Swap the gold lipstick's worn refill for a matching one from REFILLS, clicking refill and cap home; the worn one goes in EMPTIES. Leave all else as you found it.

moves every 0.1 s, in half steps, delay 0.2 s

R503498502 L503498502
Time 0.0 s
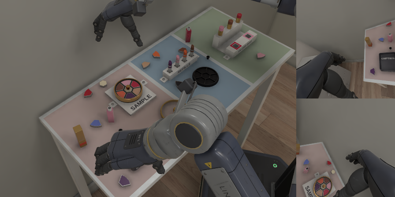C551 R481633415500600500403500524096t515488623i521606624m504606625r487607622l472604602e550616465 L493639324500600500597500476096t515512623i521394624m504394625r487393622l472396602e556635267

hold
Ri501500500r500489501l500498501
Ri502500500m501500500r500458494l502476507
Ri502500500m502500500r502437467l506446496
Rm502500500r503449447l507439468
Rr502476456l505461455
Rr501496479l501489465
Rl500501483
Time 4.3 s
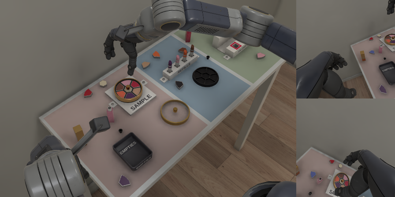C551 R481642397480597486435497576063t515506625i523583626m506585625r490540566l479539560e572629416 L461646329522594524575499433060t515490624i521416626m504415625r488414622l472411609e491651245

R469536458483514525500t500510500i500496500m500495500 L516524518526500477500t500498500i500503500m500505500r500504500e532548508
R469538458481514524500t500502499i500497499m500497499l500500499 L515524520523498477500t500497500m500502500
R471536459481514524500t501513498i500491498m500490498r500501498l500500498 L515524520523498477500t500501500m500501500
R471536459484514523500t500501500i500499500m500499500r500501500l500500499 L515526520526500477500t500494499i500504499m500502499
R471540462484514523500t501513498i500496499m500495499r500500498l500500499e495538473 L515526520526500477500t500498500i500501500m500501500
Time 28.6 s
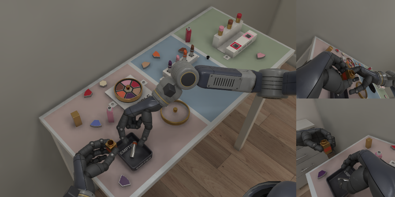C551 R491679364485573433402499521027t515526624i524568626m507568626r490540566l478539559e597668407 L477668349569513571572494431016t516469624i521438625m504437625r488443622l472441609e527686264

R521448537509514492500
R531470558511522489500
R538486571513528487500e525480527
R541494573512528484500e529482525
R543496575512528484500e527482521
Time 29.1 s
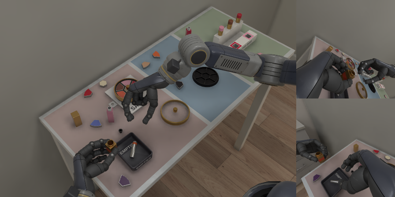C551 R497667377482580443407505537027t515526624i524568626m507568626r490540566l479539560e599661414 L477668349570513571572494431016t516469624i521438625m504437625r488443622l472441609e527686264

R540498575514528486500e525482520
R540498575514528486500e524482519
R540496575514530486500e522482517
R540496575514530486500e519480518
R540498575514528486500e518480516
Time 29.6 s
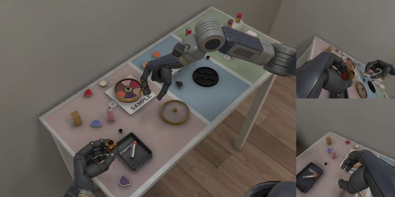C551 R508666399480589459423511563027t515526624i524568626m507568626r490540566l479539560e606657420 L477668349569513571572494431016t516469624i521438625m504437625r488443622l472441609e527686264

R540498575514528486500e516478515
R540498575514528486500e513476516
R540498575514528486500e512476514
R539496577514530486500e510476513
R537496575514530486500e507476513
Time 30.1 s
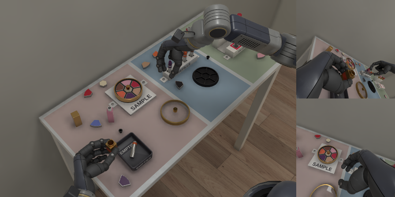C551 R519666421484596476445511583027t515526624i524568626m507568626r490540566l479539560e611651424 L477668349569513571572494431016t516469624i521438625m504437625r488443622l472441609e527686264

R539498574514528486500e506478512
R539498574514528486500e507480511
R539498574514530486500e504476511
R539500574514528486500e503476510
R533506564513524487500
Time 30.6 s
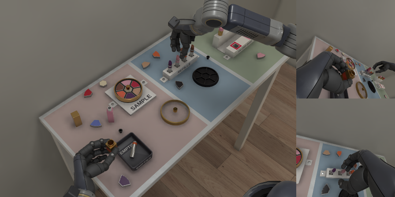C551 R530666443493599492472505596027t515526624i524568626m507568626r490540566l479539560e613645427 L477668349569513571572494431016t516469624i521438625m504437625r488443622l472441609e527686264

R526516551510520490500
R515526527505512494500
R507530508
R501518498
hold
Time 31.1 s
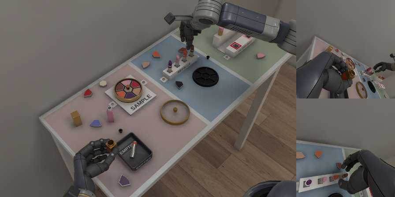C551 R535672455500600499487501599027t515526624i524568626m507568626r490540566l479539560e614645427 L477668350569513571572494431016t516469624i521438625m504437625r488443622l472441609e527686264

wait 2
R501500498
R502508497
R501520493
R501530493
R502538494e508514493
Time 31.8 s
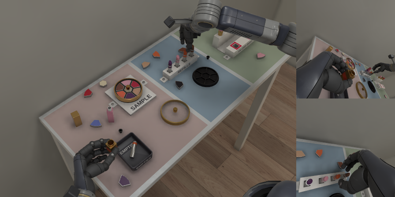C551 R535674455500600500486500599027t515526624i524568626m507568626r490540566l479539560e615646426 L477668349569513571572494431016t516469624i521438625m504437625r488443622l472441609e527686264

R502536497t500505500i500494500m500494500
R501526498
R501516498t500505500i500493500m500494500
R503506500502500501500t500504500i500493500m500494500
Rt500504500i500493500m500494500
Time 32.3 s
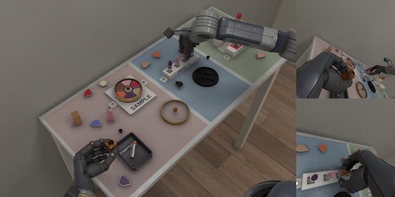C551 R535683454500600499486501599018t515530624i524563626m507563626r490540566l479539560e616650425 L477668350569513571572494431016t516469624i521438625m504437625r488443622l472441609e527686264

R501498498t500504500i500493499m500494499
Rt500504500i499493499m500494499
Rt500499500i499498500m500494500
Rt501503499i499498499m500499499
Rt501509497i499496498m499498498r500501499l500501499
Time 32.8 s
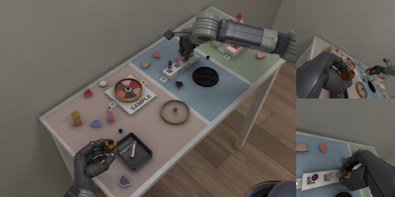C551 R535683454500600500486500599007t515533625i524555626m507555626r490540566l479539560e616650425 L477668349569513571572494431016t516469624i521438625m504437625r488443622l472441609e527686264

Rt501513496i499495498m499498498r500500497l501500497
R501500496
Rt501510497r500500497l501500497
Ri498494498m500496498r500500497l500500497
Rt501509498r500500497
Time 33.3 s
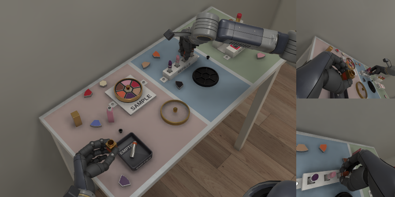C551 R535683454500600500486500599006t514535624i524556626m506555625r490540563l479539557e616650425 L477668350569513571572494431016t516469624i521438625m504437625r488443622l472441609e527686264

hold
R501496498r500500497l500501498
R502484501
R500468503
R500454503r499501498l500501498
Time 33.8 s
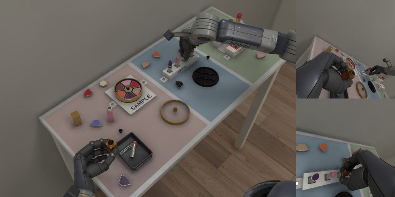C551 R535683454500600500486500599006t514535624i524556626m506555625r491540559l479540554e616650425 L477668350569513571572494431016t516469624i521438625m504437625r488443622l472441609e527686264

R499440502e488466516
R498422496e482456519
R496408489500498500500r500502499l500501499e476452517
R483424464500488500500e473462512
R467448438500476500500e468476505
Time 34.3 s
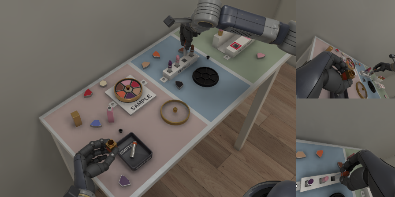C551 R535666454500600500486500599006t514535624i524556626m506555625r490541557l478541551e612640429 L477668350569513571572494431016t516469624i521438625m504437625r488443622l472441609e527686264

R456468420500468500500e464486500
R451480410500466500500e460490496
R451484408500466500500e452492493
R451484408500466500500e451490492
R451484408500466500500e447488489
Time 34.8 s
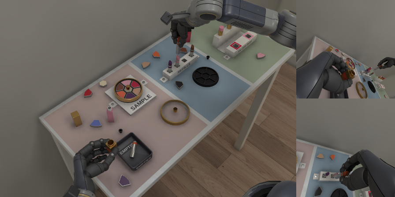C551 R524655434500600500461500592006t514535624i524556626m506555625r490542556l478542551e602636429 L477668349569513571572494431016t516469624i521438625m504437625r488443622l472441609e527686264

R449482406498464499500e449490488
R451482408497464500500e445490482
R451484408499466502500e442484480
R449484409500466500500e443484478
R449482409500466500500e443486473
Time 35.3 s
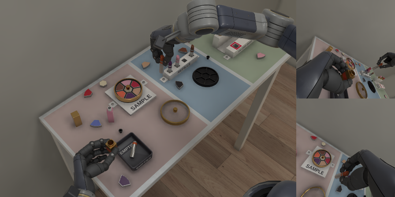C551 R509650408500600500433500574006t514535624i524556626m506555625r490542556l478542551e587632425 L477668349570513571572494431016t516469624i521438625m504437625r488443622l472441609e527686264

R451482408499466502500e445482472
R451482408499466502500
R451482410499466502500
R452482409499464502500t500509498m500497499r500501500
R452484409500466500500
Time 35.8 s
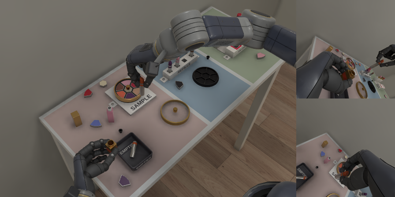C551 R494646383500600500412500548006t514535624i524556626m506555625r490542556l478542551e570627416 L477668349570513571572494431016t516469624i521438625m504437625r488443622l472441609e527686264

R453486412500468500500e452480454
R458492421497476500500e459480458
R468500431497488498500t501511496i499493497m500495497
R475508445498494496500t501509497m500496498
R482514455495498496500i499494498
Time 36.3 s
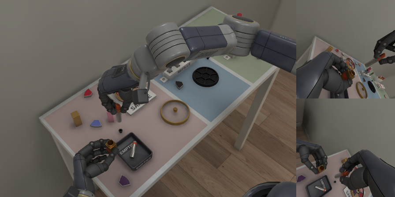C551 R481643359502600499402502522006t514535625i524556626m506556625r490543556l478542551e557622403 L477668349569513571572494431016t516469624i521438625m504437625r488443622l472441609e527686264

R491522475
R499524492
R503514500
hold
R504500501
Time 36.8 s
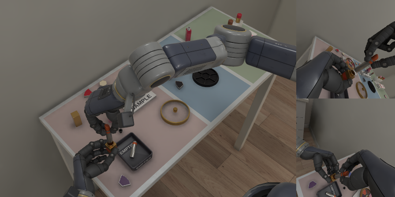C551 R477648351504600497402505520006t514535624i524555626m506555625r490543556l478542551e554624398 L477668349569513571572494431016t516469624i521438625m504437625r488443622l472441609e527686264

hold
R503500500
R501502498504500498500
R501508496507500498500
R501510496
